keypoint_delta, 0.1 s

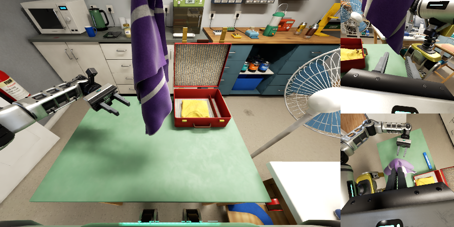R -17 -8 258, -57 82 5, 8 0 100, 4. L -180 299 293, 86 12 -50, -51 0 -86, 45. Base. Head 0 49. Camera 528, 0 75 66, 100 0 0

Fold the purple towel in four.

R500500500501499504500499495 L525515497482509485492509478 B500500500
